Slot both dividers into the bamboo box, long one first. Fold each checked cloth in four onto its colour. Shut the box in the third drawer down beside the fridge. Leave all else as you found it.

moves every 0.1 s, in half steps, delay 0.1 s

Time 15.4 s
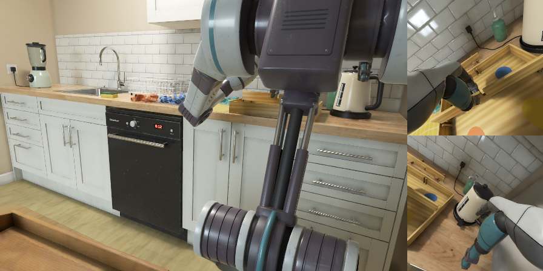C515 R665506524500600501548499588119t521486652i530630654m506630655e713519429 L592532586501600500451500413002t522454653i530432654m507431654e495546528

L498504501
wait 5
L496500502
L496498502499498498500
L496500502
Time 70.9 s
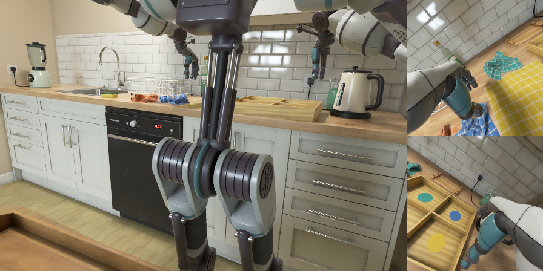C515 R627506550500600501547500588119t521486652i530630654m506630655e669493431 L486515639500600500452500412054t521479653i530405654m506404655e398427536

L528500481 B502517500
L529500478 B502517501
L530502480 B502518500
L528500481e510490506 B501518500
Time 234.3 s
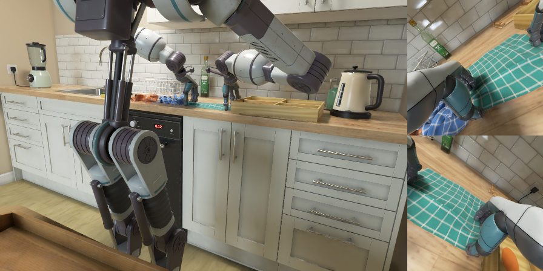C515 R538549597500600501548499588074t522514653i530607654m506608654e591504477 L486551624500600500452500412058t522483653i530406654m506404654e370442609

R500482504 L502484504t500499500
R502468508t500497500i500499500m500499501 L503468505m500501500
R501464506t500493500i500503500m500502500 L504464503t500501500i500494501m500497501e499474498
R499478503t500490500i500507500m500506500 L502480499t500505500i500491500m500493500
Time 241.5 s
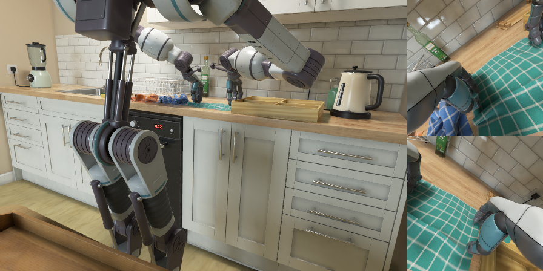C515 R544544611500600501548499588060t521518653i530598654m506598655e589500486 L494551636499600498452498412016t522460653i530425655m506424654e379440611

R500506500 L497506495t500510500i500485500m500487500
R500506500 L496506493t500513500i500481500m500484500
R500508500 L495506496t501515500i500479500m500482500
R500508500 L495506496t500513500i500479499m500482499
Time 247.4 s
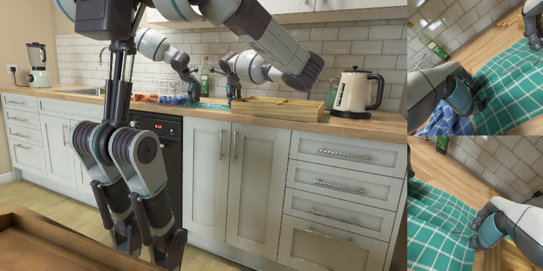C515 R543549610500600501548499588015t521535653i530570655m506571654e589503485 L490551630500600500452500412024t521470653i530423654m506429654e375441610

Rt500507500i500494500m500495500 Lt500492500i500503501m500505500
Rt500508499i500494499m500495500 Lt501492500i500504500m500505500
Rt500509499i500495499m500495500 Lt501492500i500506500m500505500
Rt500509499m500495500 Lt501492500i500506500m500504500
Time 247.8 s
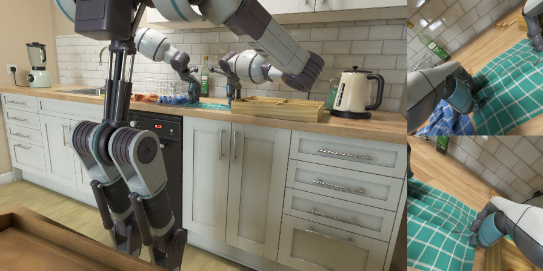C515 R543549609500600501548499588005t521539654i530563655m506565655e589503485 L491550630500600500452500412013t521465654i530427655m506436655e375441610

Lt501491499i500506500
Rt501506499i500497499m500498499 Lt500490499i500506500
Rt502517495i500490496m501494497 Lt501490499i500506499
Rt503528490i499483493m501491495 Lt500492499i500505499
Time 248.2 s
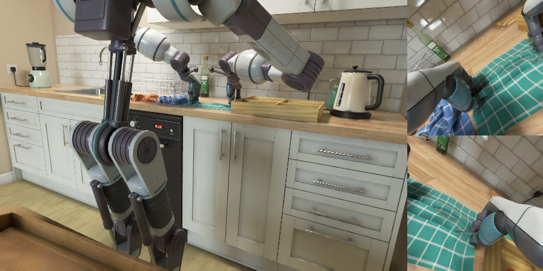C515 R543549610500600501548499588001t521541654i530562655m506562655e589503485 L490550630500600500452500412001t521458654i530435655m506439655e375441610

Rt504533487i498480491m501489494 L500514504t501491499
Lt501489497i500506498m500503499
Lt503478493i499513495m500506497
Lt504468487i499520491m501510494
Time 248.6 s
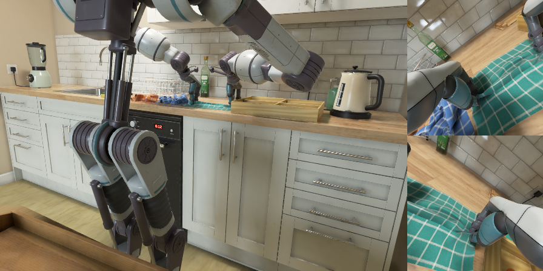C515 R543549609500600501548499588000t522542654i531560654m506562655e589503485 L491550630500600499452499412000t521457655i530437655m506439655e375441610

Lt504467487i499521491
hold
hold
hold
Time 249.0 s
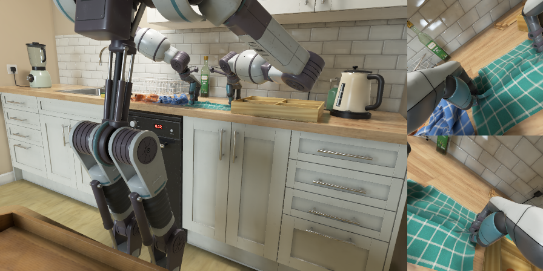C515 R543549609500600501548499588000t522542654i531560654m506562655e589503485 L491550630500600500452500412000t520455654i528438655m506440654e375441610

hold
hold
hold
hold
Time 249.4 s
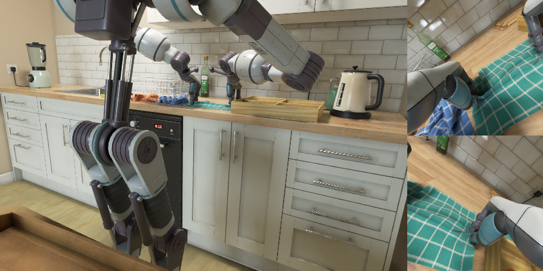C515 R543549610500600501548499588000t522542654i531560654m506562655e589503485 L491550630500600500452500412000t519455654i529439654m506439654e375441610

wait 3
R501502502 L497504504
R501490497 L496492502
R499468494 L498470501e492478497
R497446490 L497448499e488464495
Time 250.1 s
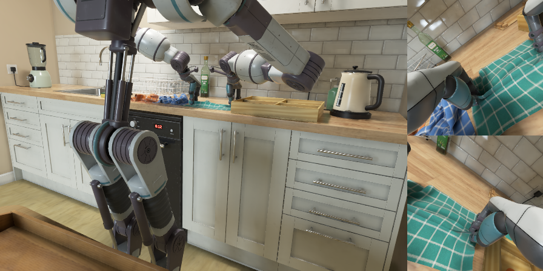C515 R543548609500600501548499588000t522542654i531561654m506562655e589503485 L490550630500600500452500412000t519455654i529439654m506439654e374441610

R496436484 L495438496e486462494
R494442479498500501500e514472502 L495442489e483466493
R492448475 L490448485e480470492
R487448471 L487450480e475472490
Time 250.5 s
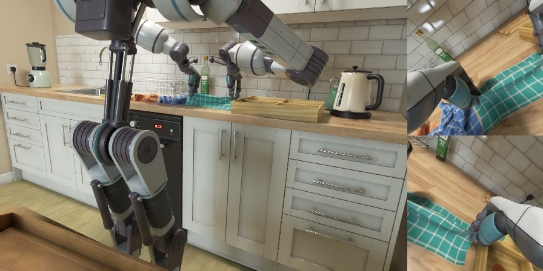C515 R542536606500600501548499588000t522542654i532561654m506562655e592497485 L490537629500600500452500412000t519455654i529439654m506439655e371434609

R481456463 L482454473e473476491
R480458456 L478458466e470478490
R480458456 L477458464e472480490
R480458461 L480460470e474480489
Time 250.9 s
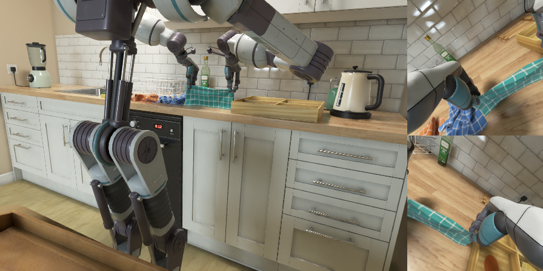C515 R539525598500600501548499588000t522542654i532561654m506561655e595494483 L486527624500600500452501413000t519455654i529439654m506439655e365428607

R485476470 L484478477e480488492
R494484483 L489486488e488490495
R501494493 L495496496
hold
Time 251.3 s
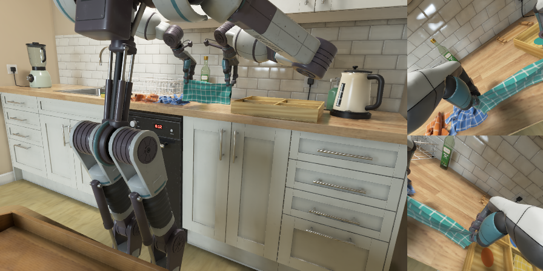C515 R535518592500600501548499588000t522542654i532561654m506561655e596491482 L483519618500600501452501412000t518455654i529440654m506439655e361425605

L499502503498500501500
R502502499 L498502501
hold
hold
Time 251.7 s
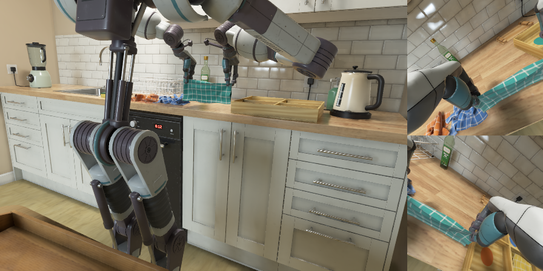C515 R535518592500600501548499588000t522542654i532561654m506561655e596491482 L483519618500600500452500412000t518455654i529440654m506439655e360425605

hold
L499504503
hold
hold
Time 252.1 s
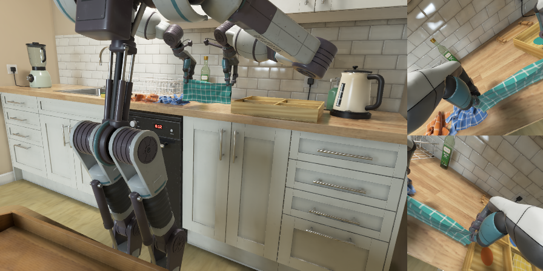C515 R535518591500600501548499588000t522542654i532561654m506561655e596491482 L483519618500600500452500412000t518455654i529440654m506439655e361425605

hold
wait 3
R498502492 L494504492
R492504480 L488504481
R482504460 L478506462
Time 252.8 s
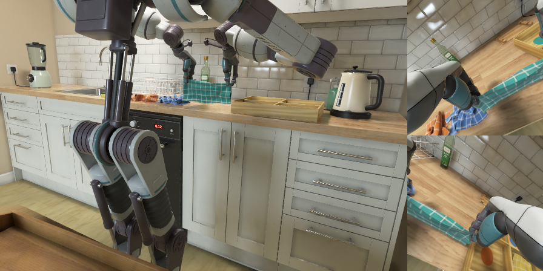C515 R534518590500600501548499588000t522542654i532561654m506561655e596492481 L482520617500600500452500412000t518455654i529440654m506439655e360425604

R474506444 L470508446e478506493
R466506434 L465508435e476506492
R465506432 L464508433e478508491
R467508431 L464510433e478510491
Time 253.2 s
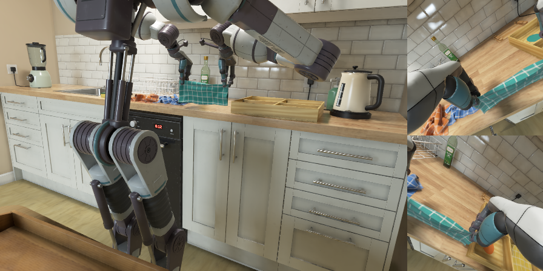C515 R529519580500600501548499588000t522542654i532561654m506561655e597494477 L477520607500600500452500412000t518455654i529440654m506439655e356426603

R466510434 L465510435e480512492
R470518441 L467518440e487516496
R475526452 L474528453e493520499
R485536467 L484540468e504524503
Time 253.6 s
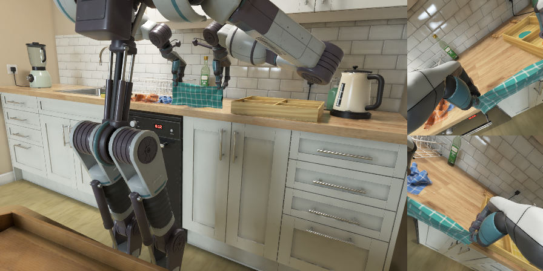C515 R521522565500600501548499588000t522542654i532561654m506561655e597497471 L469523592500600500452501412000t518455654i529440654m506439655e351430602

R493548481 L491548482e507526505
R498552492 L495552494e510528506
R503550501 L499550503e513526507
R511538517 L507538519e514518506
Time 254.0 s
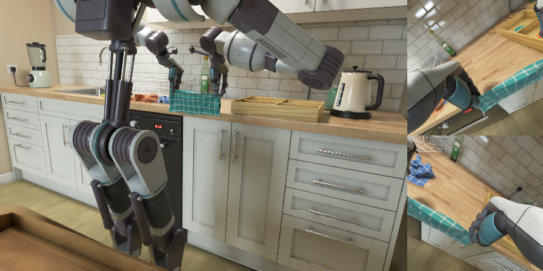C515 R520530561500600501548499588000t522542654i532561654m506561655e596500467 L467531588500600500452500412000t518455654i529440654m506439655e352435602

R518528531 L515528533e514510506
R523520540 L522520543e517504507
R527518544498500501500 L525518548e519502506
R529516548 L525516550e519498506
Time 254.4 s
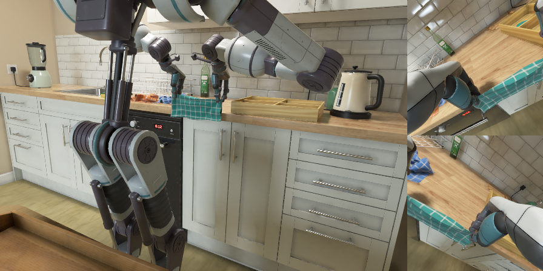C515 R523536567500600500548500588000t522542654i532561654m506561655e596501467 L470538594500600500452500412000t518455654i529440654m506439655e356437604

R530512550498500501500 L525514550498500501500e522496507
R529512548495500503500 L524512551495500503500e524494508
R530510550493500504500 L526508554493500504500e525490510
R531508552491500505500 L526508554491500505500e530488510
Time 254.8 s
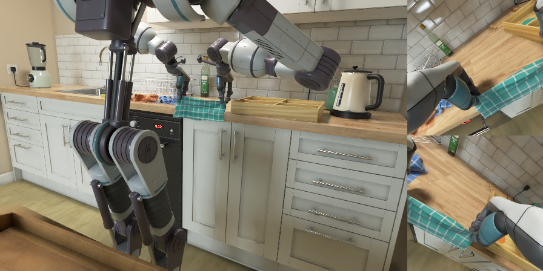C515 R528539577499600497548503588000t522542654i532561654m506561655e595500471 L476541604499600498452497412000t518455654i529440654m506439655e361436606

R531510552491500505500 L527510553489500505500e531490509
R533506551492500506500 L526506556489500505500e533488508
R532508549492500506500 L526506554491500505500e536490509
R532510549491500505500 L525508553491500505500e536494509
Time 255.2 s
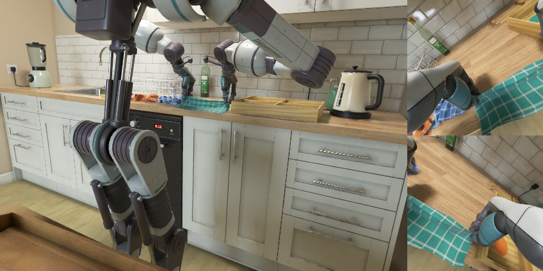C515 R534540588495599490547511587000t522542654i532561654m506561655e594499478 L482542615495599490452489413000t518455654i529440654m506439655e368433608

R531508552491500505500 L527508553491500505500e538494508
R531508552491500505500 L526506554491500505500e539496507
R533512551491500505500 L525510553491500505500e540500509
R533510551491500505500 L526510554491500505500e540502509
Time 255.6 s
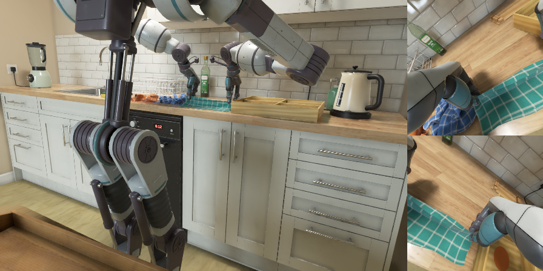C515 R539542598491598483547519586000t522542654i532561654m506561655e591497485 L487544625491598483453480414000t518455654i529440654m506439655e376432610

R532508549491502505500 L526508554492500506500e542504508
R533506551493502504500 L526506554494500505500e544504507
R532510549493500504500 L526508554493500504500e544508507
R531510547493500504500 L524508551491500505500e543512505
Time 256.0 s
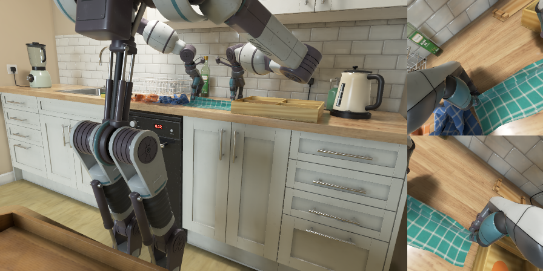C515 R545544609487596476546527584000t522542654i532561654m506561655e588496494 L493545635487596476454473416000t518455654i529440654m506439655e385432611

R529508544493500504500 L522508547493500504500e540512504
R524506533495500503500 L515506537495500503500
R514506520496500502500 L507506523
R510500511 L503500514
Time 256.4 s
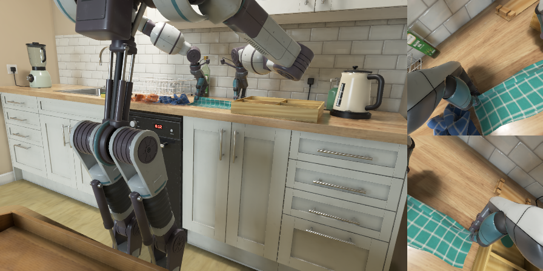C515 R550546618483594470545534583000t522542654i532561654m506561655e584494502 L498547644484594470454466418000t518455654i529440654m506439655e394435612

hold
hold
L496504502501500502500
hold
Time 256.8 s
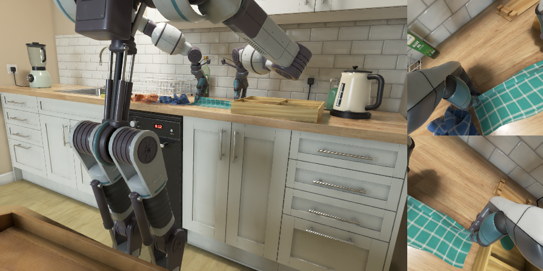C515 R550545619483594470545534582000t522542654i532561654m506561655e584494503 L499547645484594470455466418000t518455654i529440654m506439655e395435612

hold
R507502501t503532488i497482492m501491495 L499500507i500518492
R509500504t502521492i498494497m500500497 L500500509t505480492i501504498m500501497
R508500507t500499498i499513501m500511499 L500500509t504503498i501487501m499488500
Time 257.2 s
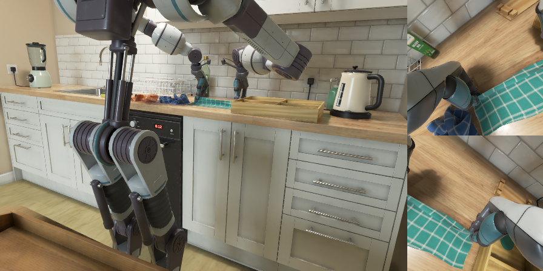C515 R551546619483594470545534582000t522542654i531561654m506561655e584494503 L499547646484594470455466418000t518455654i529439654m506439655e395435613

R508502507t500484499i500522500m500526500 L497506508t503518500i501472501m499474501
R505500506t499479501i499524500 L501500511t501524501i500474500m500476501
R504498507t499483501i500518499m500516501 L505500509t500518501i500482499
R503500505t500494500i500510499m500507500 L505500506t500507500m500493499
